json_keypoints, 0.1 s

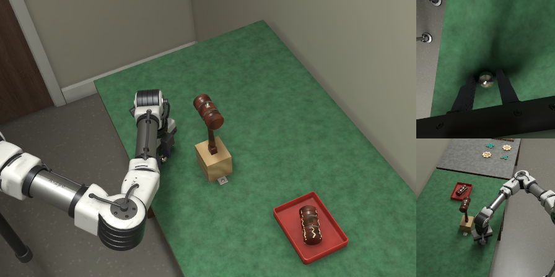R 626 87 12, -1 -1 -100, 77 63 -1, 36. Camera 557 -844 1189, 14 62 -77, 95 -30 -8
{"arm": {"points": [627.0, 87.8, 132.3, 604.9, 69.1, 12.6, 647.9, 104.4, 12.0]}}

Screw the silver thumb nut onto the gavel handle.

{"arm": {"points": [627.2, 88.1, 132.3, 618.7, 80.5, 12.4, 634.2, 93.1, 12.2]}}
